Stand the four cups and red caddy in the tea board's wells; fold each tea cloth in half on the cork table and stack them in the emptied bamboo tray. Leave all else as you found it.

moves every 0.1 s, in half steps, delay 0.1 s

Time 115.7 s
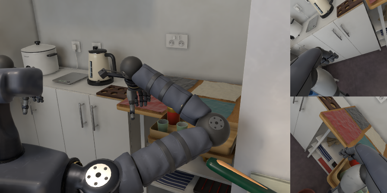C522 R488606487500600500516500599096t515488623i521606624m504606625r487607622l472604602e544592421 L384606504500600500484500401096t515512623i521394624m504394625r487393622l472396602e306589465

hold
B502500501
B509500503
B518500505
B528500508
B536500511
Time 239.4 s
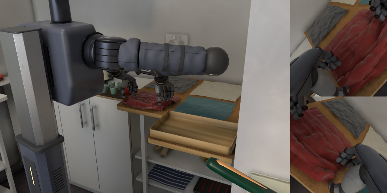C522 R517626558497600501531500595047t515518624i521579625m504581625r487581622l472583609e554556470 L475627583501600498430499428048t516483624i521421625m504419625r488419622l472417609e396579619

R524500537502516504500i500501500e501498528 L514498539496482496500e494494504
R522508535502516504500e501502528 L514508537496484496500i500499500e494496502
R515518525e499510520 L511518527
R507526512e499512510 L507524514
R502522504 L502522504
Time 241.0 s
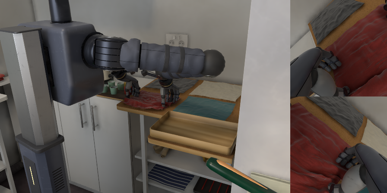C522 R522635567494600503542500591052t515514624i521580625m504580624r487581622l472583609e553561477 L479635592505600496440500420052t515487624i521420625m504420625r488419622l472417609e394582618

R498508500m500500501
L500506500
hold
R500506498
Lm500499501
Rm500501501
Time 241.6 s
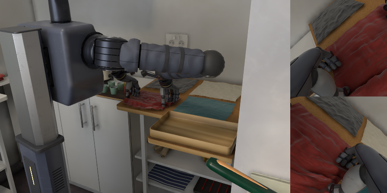C522 R522635567494600503542500591052t515513624i521580625m504580625r487581622l472583609e553561477 L479635592505600497440500420052t515487624i521420625m504420625r488419622l472417609e394582618

Rm500501501
Rm500501502 Lm500499502
Rt501504500i500496500m500497501r500496500l500496500 Lt500496500i500504500m500503501r500504500l500505500
Rt500505500i500495500m500495500r500495500l500495500 Lt500495500i500505500m500504501r500505500l500506500
R498508500t500505500i500495500m500495500r500495500l500495500 Lt500495500i500505500m500505500r500505500l500506500
Rt500504500i500495500m500495500r500495500l500495500 Lt500496500i500505500m500505500r500505500l500506500
R498508498t500504500i500496500m500501500r500495500l500495500 Lt500496500i500505500m500501500r500505500l500506500
Rt500504500i500496500m500501500r500494500l500495500 Lt500496500i500505500r500505500l500505500
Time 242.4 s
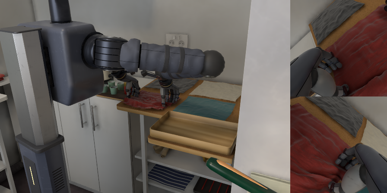C522 R522635568495600503542499591043t515517624i521573625m504579625r487574622l472576609e553561477 L480635592505600497440500420042t515481624i521427626m504422625r488426622l472426609e394582618

Rt500505500i500496500r500494500l500495500 Lt500496500i500505500r500505500l500505500
R500506498i500496500r500494500l500495500 Lt500496500i500506500m500500501r500505500l500505500
Rt500505500i500496500r500494500l500495500 Lt500496500i500506500r500506500l500505500
Rt500506499i500496500m500500501r500494500l500495500 Lt500496500i500506500r500506500l501505500
Ri500496500r500494500l500495500 Lt500496500i500506500r500506500l501505500
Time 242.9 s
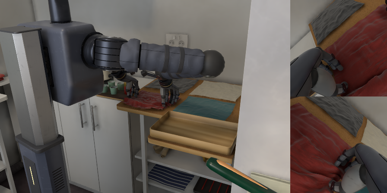C522 R522635567494600503542500591039t515520625i521567625m504580625r487565622l472568609e553561477 L479634592505600497440500420032t515475624i521436626m504421625r488434622l472434609e394582618

Rt500506500i500496500r500494500l500495500 L498508498t500496500i500506500r500506500l500505500
Ri500496500r500494500l500495500 Lt500496500i500506500r500506500l500505500
Rt500504500i500495500r500494500l500495500 Lt499496500i500506500r500506500l500505500
Rt500505500i500495500r500494500l500495500 Lt499496500i500506500r500506500l500505500
Rt500506500i500495500r500494500l500494500 Lt500495500i500506500r500506500l500505500
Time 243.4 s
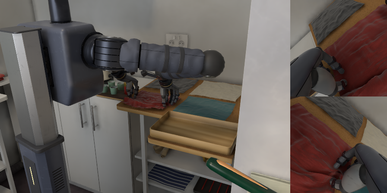C522 R522635567494600503542500591029t515526625i521561625m504580625r487555622l472560609e553561477 L479634592505600497440501420022t515470624i521445626m504420625r488443622l472442609e394582618

Rt500506500i500495500r500494499l501494500 Lt500495500i500507499r500506500l500505500
R500508500t500507500i500495500r500494499l501494500 Lt500495500i500506498r500506499l500505500
R500508500t500506499i500494500l500494500 Lt500495500r500505499l500505500
Rt500503499i500494500 Lt500495500m500501500
Ri500493499 Lt500493499
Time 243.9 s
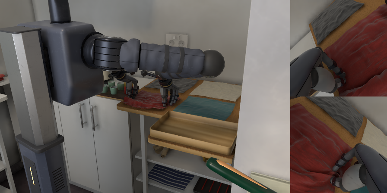C522 R522634567494600503542500591023t515529625i521554626m503581625r487547621l472551610e553561477 L479634592505600497440501420013t515465625i521454624m504420625r487452621l472450609e394582618

R500506500t500505499i500497499r500509501l500504500 Lt500492499
Rt501510498i500496498m500498500r500514500l501513500 L498506500t500491499m501500500
Rt501514497i500495498m500497500r500512500 Lt500491499
Rt502512497m500496500r500505500l500507500 Lt500490499
R500508498t501512497i499496499l500501500 Lt501492497i500502499m500501500r500489500l500492500
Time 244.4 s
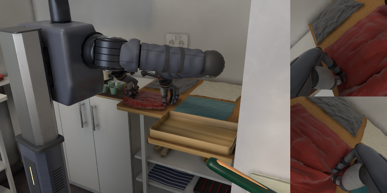C522 R522635568494600503542500591015t515534624i521548625m504579625r487559621l473561609e553561477 L479634591505600496440500420011t515462626i521453624m504420625r487453621l472451609e394582618

Rm500496500r500499500l500498500 Lt501487496i500505499m500504500r500491500l501491500
Ri499495498 Lt502483495i499506498m500505500
hold
hold
Lt502488496
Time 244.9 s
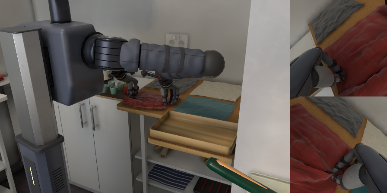C522 R522635568494600503542499591014t514536624i521551626m504579625r487559621l473560609e553561477 L479635592505600496440500420006t514456625i521449626m504422625r487444621l473442609e394582618

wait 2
Rt502514495i499490496m501495499 Lt503484494i499512495m500505499
R498506498t502516494i499489496 Lt504482493i499513495
Rm500494499 Lt504482493
R500504498m500496500 Li499514494
R500504498t503516495m500497500r500499500
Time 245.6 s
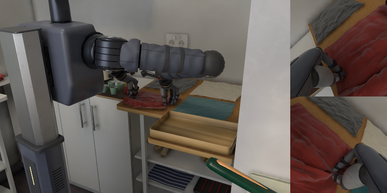C522 R522635568494600503542500591011t514537624i521551626m504575624r487559621l473560609e553561477 L479635592505600496440500420000t512452623i522451625m505423624r487444621l473442609e394582618

Li498512495
hold
R500504498500500500500t502511496i499493497m500500501r500503501l499503501 Lt503505502i498499500m499504501r500504500l500505500
R500500500t501490502i501515503m500510502r500516503l498517502 L500500500500500500500
Rt501466502i501536502m500520501r500531502l499532498 Lt504504501i499502499m500500501r500499500l500498500
Rt501458500i500547499m500523500r500534499l500528497 Lt505496498i499506498m500500499
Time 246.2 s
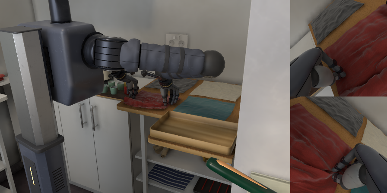C522 R522634567494600503542500591018t515534625i521556627m504578625r487568624l471571612e553561477 L480634592505600497440500420000t511451623i521453624m504426625r487447621l473446609e394582618

Rt501460497i499539496m500521499l501517496 Lt506489495i499509496m500502499l500496500
Rt500472494i499529492m500510499r500513498l502509497 Lt506488495
Rt500494499i500520494m500501500r500504499l501505498
Rt500511502i500504498m500495500r500498500l501502499
Rt500522503i500493503m500492500r500496500l500498501 Lt505492497
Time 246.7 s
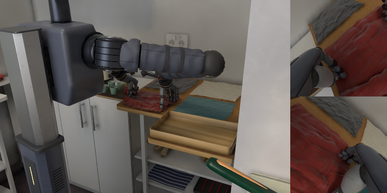C522 R522635567494600503542500591096t515489623i520606623m504599625r487598622l472597606e553561477 L479635592505600496440500420000t511447621i522456623m504426625r487444621l473442609e394582618

Rt500519502i500490504l500498501
Rt500495499i501496500m499502500r500504500l500503499
Rt500487498i501499499l500504498
Rt500485498m499506501
Rt500494500
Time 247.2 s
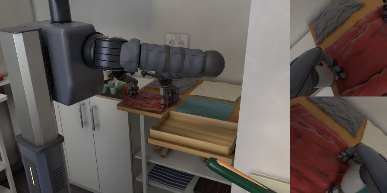C522 R522635567494600503542500591086t515496624i521597625m504596625r487599622l473597606e553561477 L479635592505600496440500420000t511447621i522455623m504427624r487444621l473442609e394582618

Rt500500501i500501500m500505500
Rm500505500
hold
Rt500501500
Rt500505499i500492500m500494500r500493500l500493503 Lt505495498i498504498r500498501l500498500
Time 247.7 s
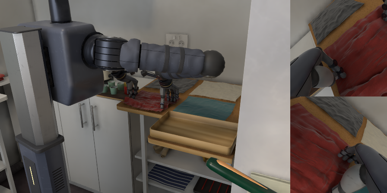C522 R522634567494600503542500591090t515494625i521599625m504599626r487599622l473597606e553561477 L479635592505600496440500420000t511447621i522455623m504427624r487444621l473442609e394582618

R500498502t500510499i500488500m500489500r500489500l500488503 L500496500t504512502i500491502m500497500r500489501l499490501
R500494502t500510500i500488500m500489500r500489500l500489502 L500492500t504532504i501474503m500493501r500479501l499484501
R500488500498500500500t500511500i500490500m500488500r500489500l500495500 L500486500t504538504i501469503m500492501r500483500l500481500
R500484500498498498500t500505500i500495500m500495500r500496500l500498500 L500484500502500502500t504532502i501475501r500487499l500484499
R502486502498496496500t500503500i500497500m500495500r500496500 L500486502i499485499r500492499l501490499
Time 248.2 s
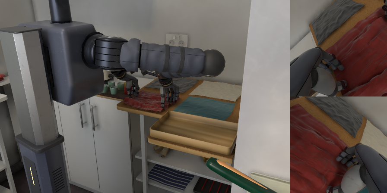C522 R522632568495600502541500591060t515509625i521583625m504585626r487584622l473585609e553560477 L479632592504600497440500420044t515482625i522426626m504419625r487423622l472420610e394581618

R502492502498496496500t500503500m500497500 L500492502502498502500
R504496502500494496500t500502500i500498500m500499500 L498496502504498504500t500502500
R504498502500494496500t500508500i500495500m500498500 L498498500504498504500
R504500502498494496500t500501500i500499500 L498500500504498502500
R502500502498494496500i500501500m500499500
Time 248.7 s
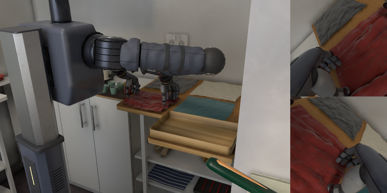C522 R523631568499600501536500593051t515514625i521579625m504581626r487582622l473584609e554559478 L479631592502600500441501419054t515488624i522419625m504419625r487418621l473416609e396581618

R502502502500494496500t500498500 L498502500502498502500
R502506502 L498506500
R502508500 L498508500
R502506500 L498506500
hold
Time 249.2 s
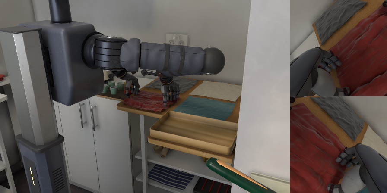C522 R524632569500600501534499594054t515512625i521581625m504581626r487582622l473584609e554559478 L478632592501600501442501419054t515488624i522419625m504419625r487418621l473416609e396581618

hold
L500500500
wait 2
R498502500 L502502498
R498508502 L502508496
R500510502 L502512496
R500508502 L502512498
